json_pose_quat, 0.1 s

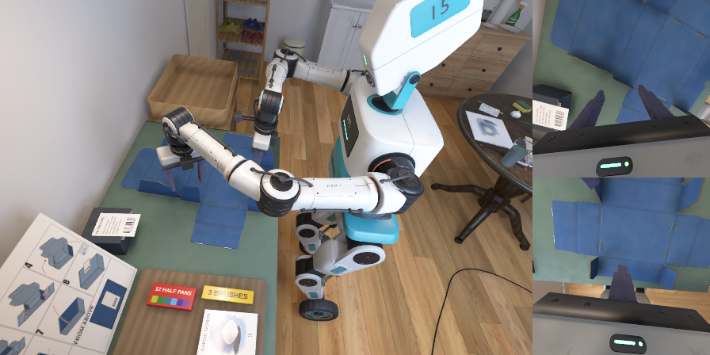R 410 43 127, 8 4 -100, -5 -100 -5, 0. L 617 138 119, 4 -10 -99, -85 -52 1, 80. Base. Camera 398 709 826, -3 -67 -74, -99 -8 11
{"right": {"position": [0.410, 0.043, 0.127], "rotation": [0.023, -0.999, 0.028, -0.040], "gripper": 0.000}, "left": {"position": [0.617, 0.138, 0.119], "rotation": [0.031, 0.872, -0.487, 0.042], "gripper": 0.080}, "base": [0.000, 0.000, 0.000]}

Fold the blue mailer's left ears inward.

{"right": {"position": [0.377, 0.073, 0.125], "rotation": [0.018, -0.999, 0.024, -0.027]}, "left": {"position": [0.617, 0.135, 0.117], "rotation": [0.023, 0.831, -0.554, 0.033]}}
